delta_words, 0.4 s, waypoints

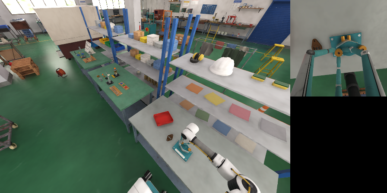R 368 1019 356, 0 100 0, 6 0 -100, 28, tips 0 -20 200, 17 10 200, -18 11 200. Base. Camera 1986, 0 71 71, 100 0 0

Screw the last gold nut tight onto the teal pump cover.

R right 1 ccw 20 close 20t500515495i481489493m518490494
